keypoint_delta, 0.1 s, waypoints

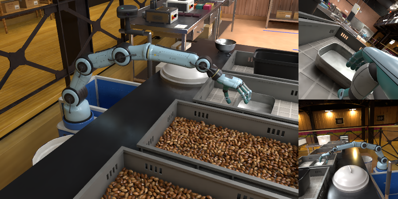R 454 709 1305, 29 95 -11, 88 -31 -36, 70, tips 18 12 148, 25 99 149, 5 100 149, -15 100 145, -33 103 130. Camera 1657, 0 47 88, 100 1 0

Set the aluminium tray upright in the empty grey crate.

R470424504514501492514484485t500500500i500500500m500500500r500500500l500500500
